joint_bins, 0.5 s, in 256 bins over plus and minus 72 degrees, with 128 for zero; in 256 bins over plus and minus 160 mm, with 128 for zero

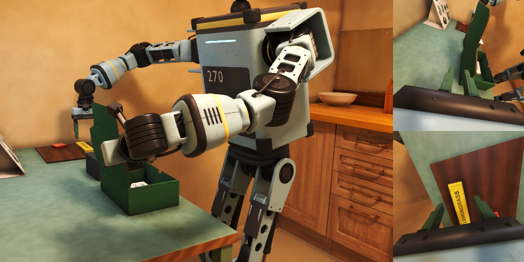R joints 98 72 -115 81 94 -62 -80, 422 -547 880, 1 0 -100, 100 -2 1, 70. L joints 72 35 -61 46 131 -84 -90, 566 231 978, -6 -90 -43, -100 2 9, 22. Torso joints 505. Base. Camera 849 1014 1205, -53 -83 -19, -84 54 2

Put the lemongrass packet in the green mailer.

116 122 128 119 131 138 125 119 128 128 128 128 128 128 128 52 128 128 128 128
